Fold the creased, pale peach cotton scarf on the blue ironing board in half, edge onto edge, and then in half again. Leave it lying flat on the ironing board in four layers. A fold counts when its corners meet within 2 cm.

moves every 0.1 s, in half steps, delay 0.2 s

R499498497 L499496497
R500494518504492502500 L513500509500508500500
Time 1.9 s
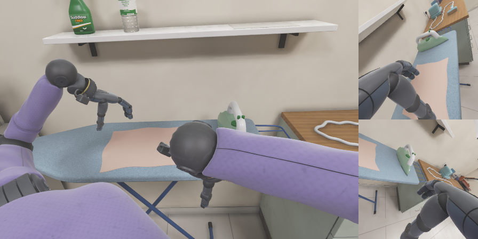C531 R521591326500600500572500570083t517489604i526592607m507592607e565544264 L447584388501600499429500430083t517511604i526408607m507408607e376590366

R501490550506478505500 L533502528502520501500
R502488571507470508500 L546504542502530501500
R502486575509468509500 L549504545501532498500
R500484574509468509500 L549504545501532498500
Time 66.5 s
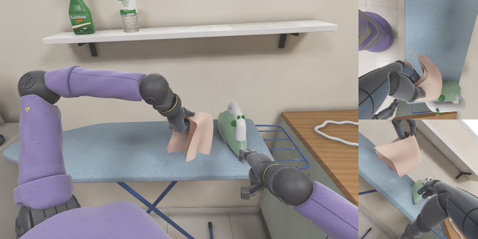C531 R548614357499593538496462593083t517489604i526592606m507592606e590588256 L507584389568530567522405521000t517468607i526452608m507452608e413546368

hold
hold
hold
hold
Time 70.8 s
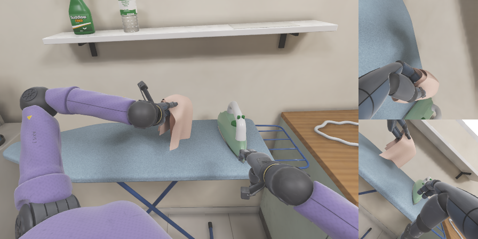C531 R548614357499593538496462593083t517489604i526592606m507592606e590588256 L489584411571506570550426456000t517468607i526452608m507452608e399563374

L436506571e449572498
L439512565
L449516550
L465516534
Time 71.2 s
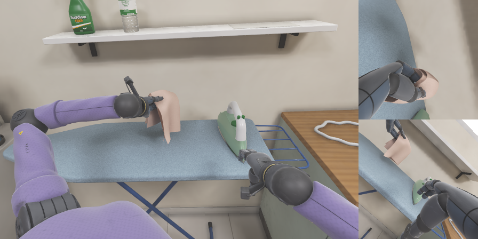C531 R548614357499593538496462593083t517489604i526592606m507592606e590588256 L476586427571506570550426456000t517468607i526452608m507452608e387579374

L481508515
hold
hold
hold
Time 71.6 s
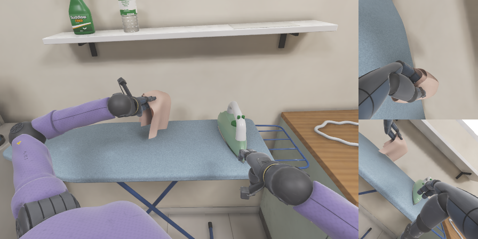C531 R548614357499593538496462593083t517489604i526592606m507592606e590588256 L471589432571506570550426455000t517468607i526452608m507452608e384586373

hold
hold
L500496496
hold
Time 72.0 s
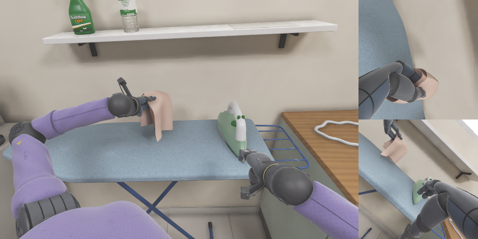C531 R548614357499593538496462593083t517489604i526592606m507592606e590588256 L471588432571506570550426455000t517468607i526452608m507452608e384586373

hold
hold
hold
hold
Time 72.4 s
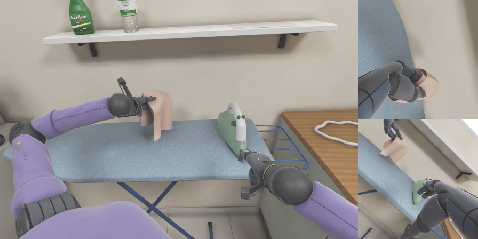C531 R548614357499593538496462593083t517489604i526592606m507592606e590588256 L471588432571506570550426456000t517468607i526452608m507452608e384586373

hold
hold
hold
hold
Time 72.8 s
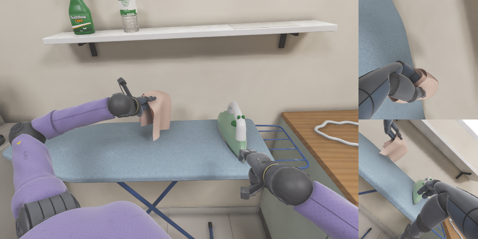C531 R548614357499593538496462593083t517489604i526592606m507592606e590588256 L471588432571506570550426455000t517468607i526452608m507452608e384586373

hold
hold
hold
hold
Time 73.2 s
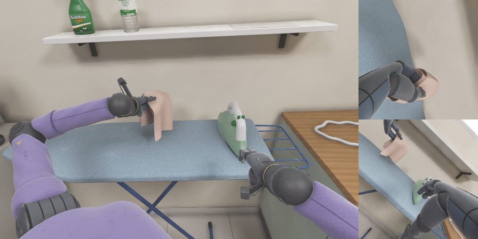C531 R548614357499593538496462593083t517489604i526592606m507592606e590588256 L471588432571506570550426455000t517468607i526452608m507452608e384586373

hold
hold
hold
hold
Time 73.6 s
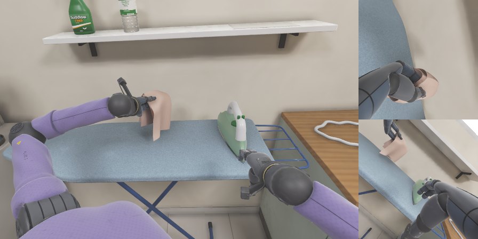C531 R548614357499593538496462593083t517489604i526592606m507592606e590588256 L471588432571506570550426455000t517468607i526452608m507452608e384586373

hold
hold
hold
hold
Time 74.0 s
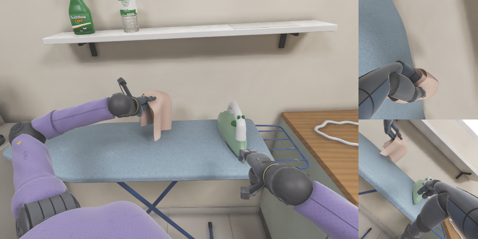C531 R548614357499593538496462593083t517489604i526592606m507592606e590588256 L471588432571506570550426455000t517468607i526452608m507452608e384586373

hold
hold
hold
hold
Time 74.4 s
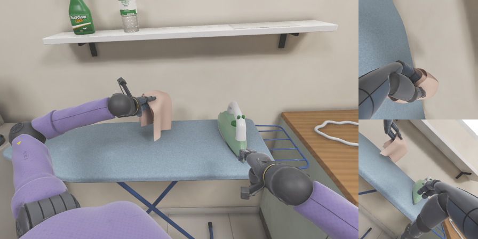C531 R548614357499593538496462593083t517489604i526592606m507592606e590588256 L471588432571506570550426456000t517468607i526452608m507452608e384586373

hold
hold
hold
L503514495509500509500
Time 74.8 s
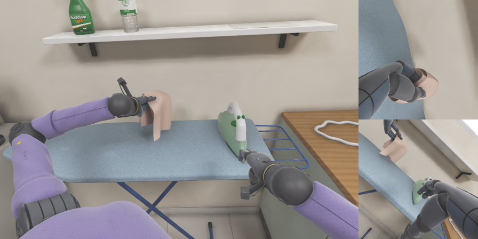C531 R548614357499593538496462593083t517489604i526592606m507592606e590588256 L471588432571506570550426456000t517468607i526452608m507452608e384586373

L504532493516502517500
L512534486515502515500
L517526480509500509500
L525520473504500505500
